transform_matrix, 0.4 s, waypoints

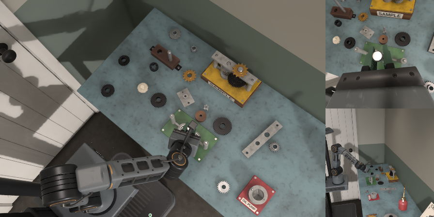R 474 -148 154, 74 27 -61, 36 -93 2, 19. Base. Camera 287 -322 1251, 16 26 -95, 65 -76 -10
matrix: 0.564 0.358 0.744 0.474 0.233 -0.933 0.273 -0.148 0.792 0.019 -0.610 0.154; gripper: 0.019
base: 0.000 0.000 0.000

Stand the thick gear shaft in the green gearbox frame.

matrix: 0.567 0.345 0.748 0.458 0.226 -0.938 0.261 -0.174 0.792 0.021 -0.610 0.144; gripper: 0.000
